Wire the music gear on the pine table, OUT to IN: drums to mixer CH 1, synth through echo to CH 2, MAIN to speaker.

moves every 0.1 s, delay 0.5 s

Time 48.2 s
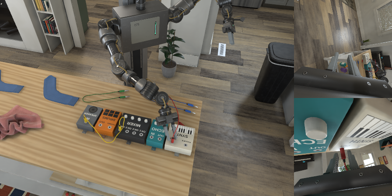C545 R529746421525556421595500530028e459709516 L636702578512564424443442442029e622647693

R493469525
R494461525
R497453521
R499449517
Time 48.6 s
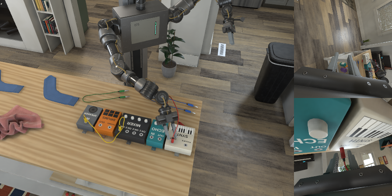C545 R529745422525556421595500530028e457709515 L636702578512564424443442442029e622647693

R502450513
R502454509e512477499
R502466506e510480499
R501479504e507485501
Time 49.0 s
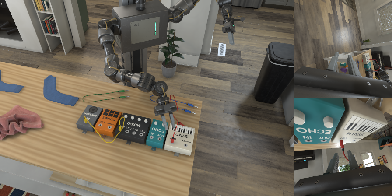C545 R526734431525556421595499530028e449708512 L635702578512564424443442442029e622647693

R500491502
hold
hold
hold
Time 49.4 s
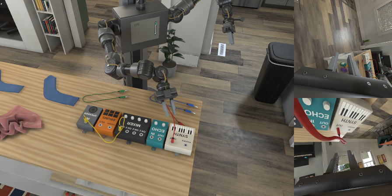C545 R526714437525556421595499530028e451702512 L636702578512564424443442442029e622647693

hold
R501504502501498501500
R502509506503495503500
R504517512505490505500
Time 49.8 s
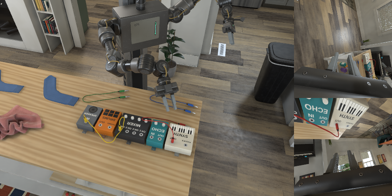C545 R527708438525556421595500530028e453698512 L636702578512564424443442442029e622647693

R507523518507485507500
R509529525509480508500
R510531529509477508500
R510533529509476507500
